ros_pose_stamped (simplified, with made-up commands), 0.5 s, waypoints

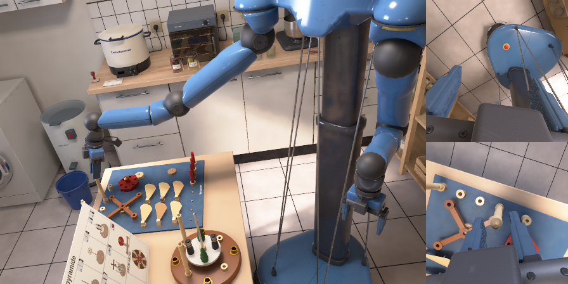R 578 -686 168, 29 -10 -95, -32 -95 0, 34. L 220 235 126, 0 0 -100, 0 -100 0, 94. Base. Camera 1005 470 1008, -56 -60 -57, -65 75 -14
right_pose: {position: {x: 0.5780, y: -0.6861, z: 0.1681}, orientation: {x: 0.975, y: -0.161, z: 0.154, w: 0.025}}
right_gripper: {position: 0.0344}
left_pose: {position: {x: 0.2202, y: 0.2352, z: 0.1264}, orientation: {x: 1.000, y: 0.002, z: 0.002, w: 0.001}}
left_gripper: {position: 0.0940}
base: {forward: 0.0000, left: 0.0000, turn_left: 0.000}

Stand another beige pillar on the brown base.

right_pose: {position: {x: 0.5821, y: -0.6878, z: 0.1521}, orientation: {x: 0.974, y: -0.161, z: 0.155, w: 0.025}}
right_gripper: {position: 0.0350}
left_pose: {position: {x: 0.2202, y: 0.2352, z: 0.1272}, orientation: {x: 1.000, y: 0.002, z: 0.002, w: 0.001}}
base: {forward: 0.0007, left: -0.0002, turn_left: -0.001}
